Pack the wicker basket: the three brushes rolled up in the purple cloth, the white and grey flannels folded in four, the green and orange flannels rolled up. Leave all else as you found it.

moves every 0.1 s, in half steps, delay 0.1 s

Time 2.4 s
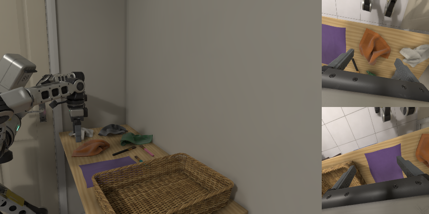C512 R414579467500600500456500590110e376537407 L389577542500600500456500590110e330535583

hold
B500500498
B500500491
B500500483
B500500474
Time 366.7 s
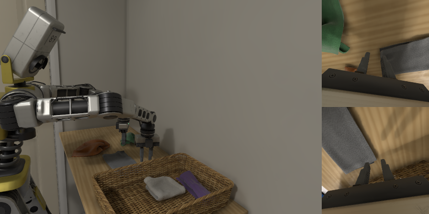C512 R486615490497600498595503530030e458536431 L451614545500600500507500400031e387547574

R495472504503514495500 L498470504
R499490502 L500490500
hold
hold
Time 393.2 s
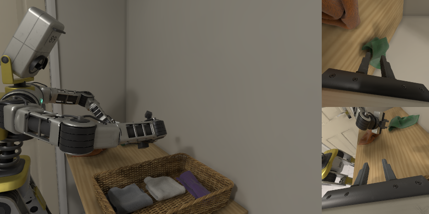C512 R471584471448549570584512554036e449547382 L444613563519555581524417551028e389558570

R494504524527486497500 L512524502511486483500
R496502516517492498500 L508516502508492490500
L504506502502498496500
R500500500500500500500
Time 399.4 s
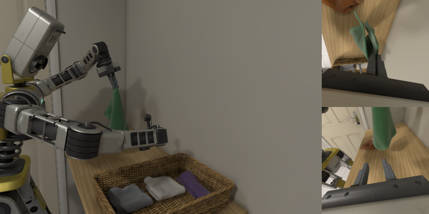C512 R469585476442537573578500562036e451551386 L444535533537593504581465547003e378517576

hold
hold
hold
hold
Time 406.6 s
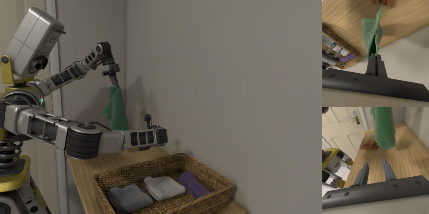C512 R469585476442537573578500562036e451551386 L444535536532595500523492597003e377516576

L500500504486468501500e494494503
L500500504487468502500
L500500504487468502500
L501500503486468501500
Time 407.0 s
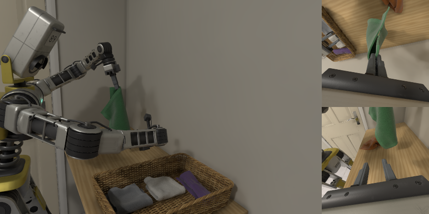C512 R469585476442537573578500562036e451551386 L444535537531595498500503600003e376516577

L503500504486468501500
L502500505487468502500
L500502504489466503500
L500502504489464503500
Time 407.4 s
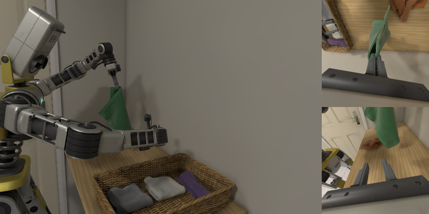C512 R469585476442537573578500562036e451551386 L444535538530595495475512596003e375516577

L500500504488464505500
L500500504488466505500
L500500504489466503500
L502500505489464503500
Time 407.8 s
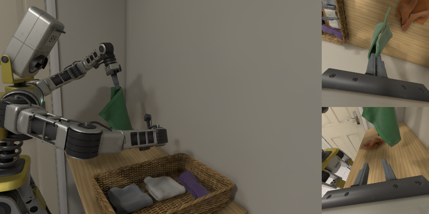C512 R469585476442537573578500562036e451551386 L444536539529596495451519585003e376516577

L502500505487464502500e496494500
L501502503487466502500
L500500504489466503500
L500500504488464505500
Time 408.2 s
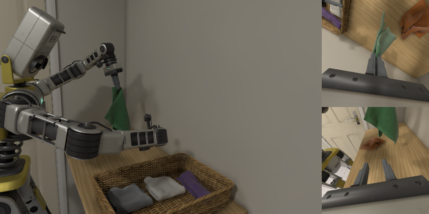C512 R469585476442537573578500562036e451551386 L444536539528596494430525567003e375516578

L500500504488464505500
L500502504489466503500
L502502505489466503500
L502502505489464503500
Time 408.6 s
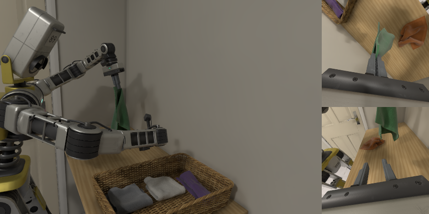C512 R469585476442537573578500562036e451551386 L444536540527596493414527544003e374516578

L500500504488464505500
L500500504488466505500e493494501
L500500504489468503500
L501500503493480501500
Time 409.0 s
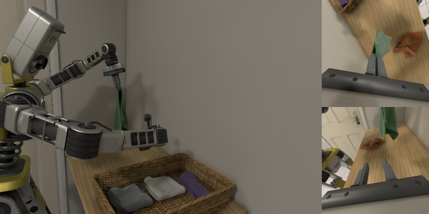C512 R469585476442537573578500562036e451551386 L445536542526596492405527517003e374515578

hold
hold
hold
hold
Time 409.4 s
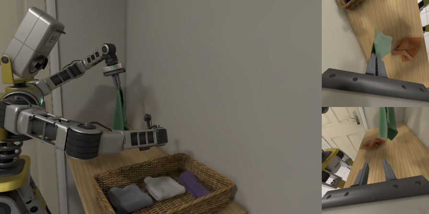C512 R469585476442537573578500562036e451551386 L445536542526596491404527508003e373515578

hold
hold
hold
L500498500500498500500
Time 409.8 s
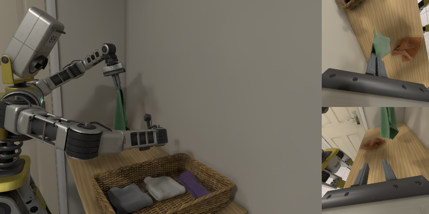C512 R469585476442537573578500562036e451551386 L445536542526596491404527508003e373515578

hold
L500500500
hold
hold
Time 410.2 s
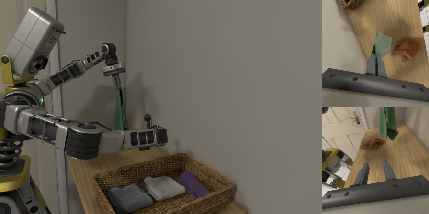C512 R469585476442537573578500562036e451551386 L445536542526596491404527507003e373515578

hold
hold
hold
hold
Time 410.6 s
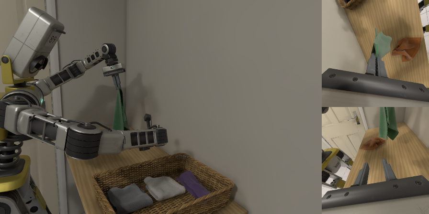C512 R469585476442537573578500562036e451551386 L445536542526596491404527507003e373515578

hold
hold
hold
hold
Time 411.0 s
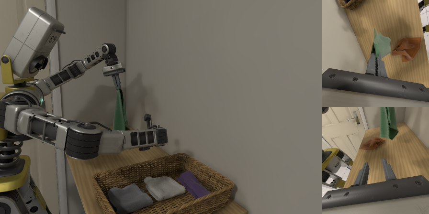C512 R469585476442537573578500562036e451551386 L445536542526596491404527507003e373515578

hold
hold
hold
hold
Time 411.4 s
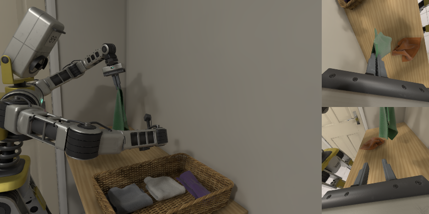C512 R469585476442537573578500562036e451551386 L445536542526596491404527507003e373515578

hold
hold
hold
hold
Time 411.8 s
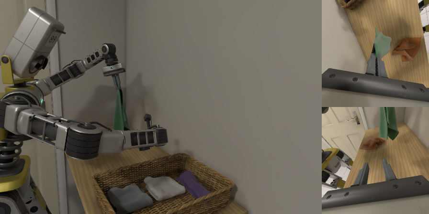C512 R469585476442537573578500562036e451551386 L445536542526596491404527507003e373515578

hold
hold
hold
hold
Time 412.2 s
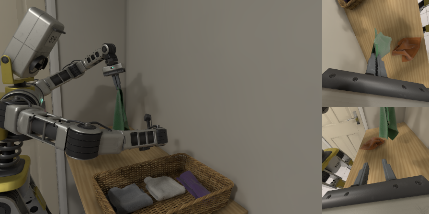C512 R469585476442537573578500562036e451551386 L445536542526596491404527507003e373515578

hold
hold
hold
R494490527498504499494
R489480553495508497500e511482517
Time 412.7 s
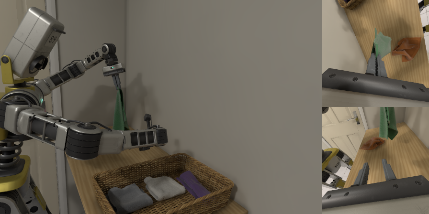C512 R469585476442537573578500562036e451551386 L445536542526596491404527507003e373515578

R485474565493508496500
R487474566495508497500
R488476564496510495500
R488474564496510495500
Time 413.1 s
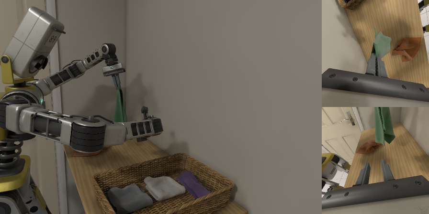C512 R467580489447541574582501558030e453548390 L445536542526596491404527507003e373515578

R485474565495510497500
R485476565495510497500
R486476563495508497500
R488474564495508497500e510470540 Le500500500
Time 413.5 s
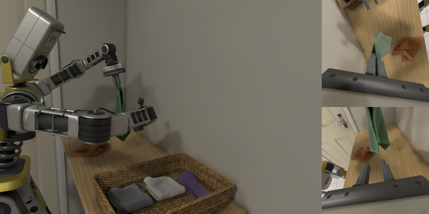C512 R463575503454546576586500552030e456544397 L445536542526596491404527507003e373515578

R488474564496510495500e510466544
R488476559497510496500e506468540
R492486535498506499500e503480524
R499496511e501496507
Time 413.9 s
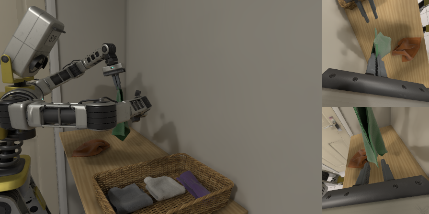C512 R460569517460550577589500546030e458537406 L445536542526596491404527507003e373515578

hold
hold
hold
hold
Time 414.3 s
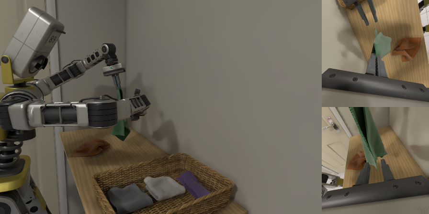C512 R460569518461550577589500545030e458537408 L445536542526596491404527507003e373515578

hold
hold
hold
hold
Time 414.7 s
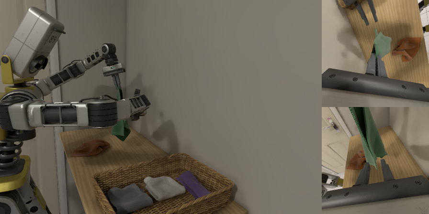C512 R460569518461550577589500545030e458537407 L445536542526596491404527507003e373515578

hold
hold
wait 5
R493506512500500500492
R487514523
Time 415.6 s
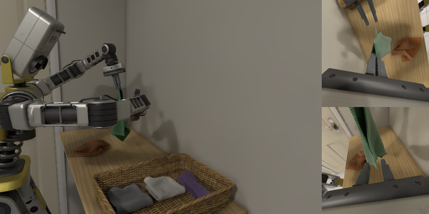C512 R460569518461550577589500545025e458537407 L445536542526596491404527507003e373515578

R485520528
R486520526
R486518526
R486516525
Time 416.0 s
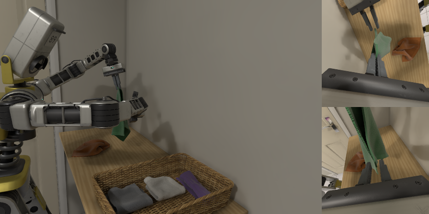C512 R457573524461550577589500545022e459538412 L445536542526596491404527507003e373515578

R491510516
hold
hold
R500500500500500500478
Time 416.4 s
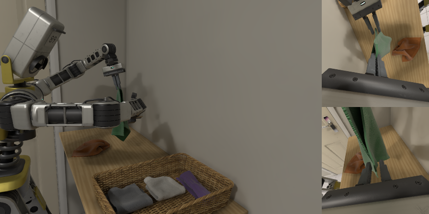C512 R455575527461550577589500545022e459539415 L445536542526596491404527507003e373515578

hold
hold
hold
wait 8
R507496492496502495500 L503500499504512500500
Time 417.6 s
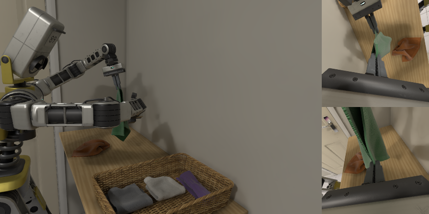C512 R455575527461550577589500545003e459539415 L445536542526596491404527507003e373515578

R515492485492502493500 L508500498506524501500
R517490482490500492500 L511502497506526501500
R516492484490500492500 L510502499507526499500
R518492485490502492500 L510502499509528500500
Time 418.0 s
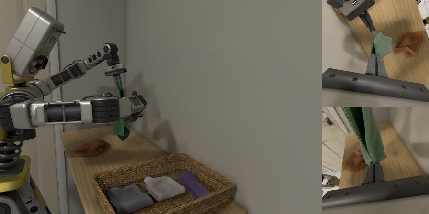C512 R458573524464556575590498545003e459536414 L446537542524597491406526524003e375515577

R516492484490502492500 L508502498509528500500
R516492484490502492500 L511502497509528500500
R516492484491500491500 L510502499508528502500
R518494485490500492500 L510502499506528501500
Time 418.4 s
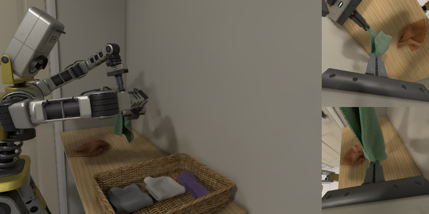C512 R462571521468563571590496544003e458531413 L449537541522597493414523545003e378515575

R518492485490502492500 L510502499507528499500
R515492485490502492500 L511504497507526499500
R515492485492500493500 L509504496509526500500
R515494485492500493500 L508504498509528500500
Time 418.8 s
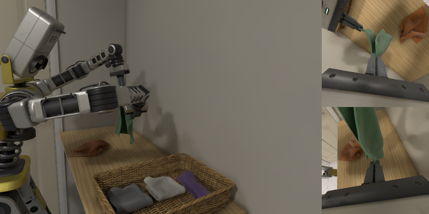C512 R465570517472569567590494543003e457527412 L451538541520598493424520562003e381516573

R515494485491502491500 L510504499506528501500e508494490
R515492485491502491500 L510504499506528501500
R515490485490502492500 L510504499507528499500
R518494485490502492500 L511506497509526500500
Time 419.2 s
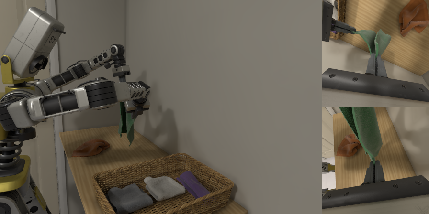C512 R469568514477575562590492543003e456524412 L453539540518598495439516578003e383515571

R517494486490500492500 L510506499509526500500
R515494485490500492500e494478503 L508506498507528499500
R514494487490502492500 L508506498507528499500
R514494487490502492500 L510508499508528502500
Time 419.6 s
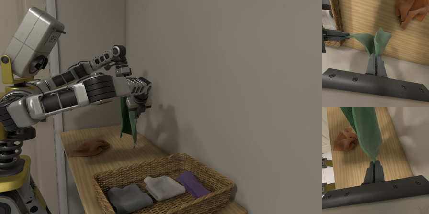C512 R472567511482580557590490543003e455520413 L455540540518598497457511589003e385516569

R515494485491500491500 L510508499508526502500
R516494484491500491500 L511508497507526499500
R515494485492502493500 L509506496507528499500
R514494487492502493500 L510506499507528499500
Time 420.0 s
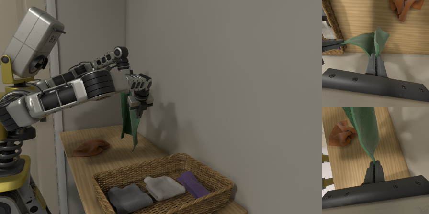C512 R475565507487585551589487543003e454516413 L457542539516599499476505597003e388516567

R514494487490502492500 L510508499509526500500
R516494488490502492500 L510510499509526500500
R517494486490500492500 L510510499506528501500
R515496485490500492500 L510510499506528501500
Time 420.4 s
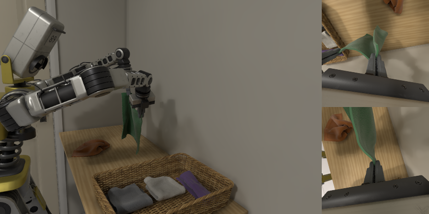C512 R479564505492589545589486543003e453514414 L459543539516599502496499600003e390517565

R514494487491502491500 L511510497509528500500
R514494487491502491500 L509510496509528500500
R515494485490500492500 L508510498507526499500
R515496485490500492500 L510512499507526499500e502498496
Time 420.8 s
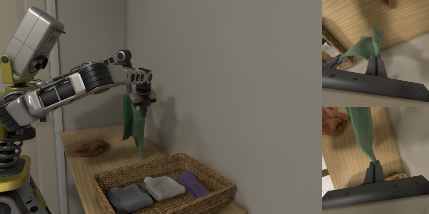C512 R482563502498592539589483543003e452511415 L461546538516599504517493598003e391518564

R514494487490502492500 L510512499506528501500
R513494489492502493500 L508510498506528501500
R513496489492502493500 L508512498509528500500
R514496487491500491500 L511514497509528500500
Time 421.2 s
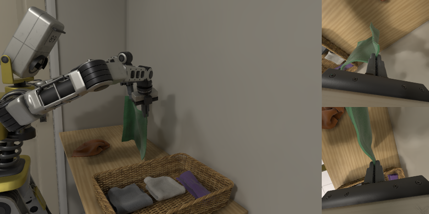C512 R485562499503594533588482544003e451509416 L463548538516598505537489592003e392518563

R514494487491500491500 L511514497507526499500
R514494487490502492500 L510512499507526499500
R514496487490502492500 L509512500509528500500
R513496489490500492500 L510514499508528502500
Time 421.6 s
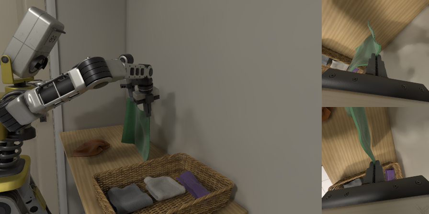C512 R488561496509596526587480544003e450508417 L466551538518598508555483582003e394520562

R513494489490500492500 L511516497506528501500
R515494490490502492500 L510516499507526499500
R512494491491502491500 L508516498507526499500
R512494491491502491500 L508516498507528499500
